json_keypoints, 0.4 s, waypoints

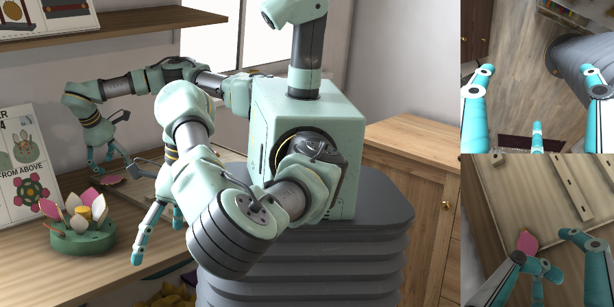R 403 -606 93, -42 -26 -87, 19 91 -36, 66, tips 0 28 103, 41 24 147, -41 24 146. L 272 266 288, 0 0 -100, 0 -100 0, 142, tips 0 82 147, 71 -41 147, -71 -41 147. Base. Camera 346 1342 862, -13 -93 -35, -99 11 6
{"right": {"points": [453.7, -575.5, 197.3, 395.4, -645.7, 108.3, 411.5, -567.0, 77.3], "thumb": [0.0, 28.4, 102.6], "index": [40.7, 23.7, 146.7], "middle": [-41.2, 23.9, 146.4]}, "left": {"points": [271.8, 266.3, 408.3, 271.6, 185.3, 288.3, 271.5, 347.4, 288.4], "thumb": [0.0, 82.0, 146.6], "index": [71.1, -41.0, 146.5], "middle": [-71.1, -41.0, 146.5]}, "base": [0.0, 0.0, 0.000]}

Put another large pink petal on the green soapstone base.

{"right": {"points": [463.5, -608.7, 170.0, 376.3, -664.0, 95.2, 433.1, -621.5, 46.9], "thumb": [0.0, 28.3, 102.9], "index": [41.2, 23.9, 146.5], "middle": [-40.9, 23.7, 146.4]}, "left": {"points": [271.9, 266.2, 408.9, 271.8, 185.2, 288.9, 271.7, 347.3, 288.9]}, "base": [-0.1, -0.1, 0.000]}
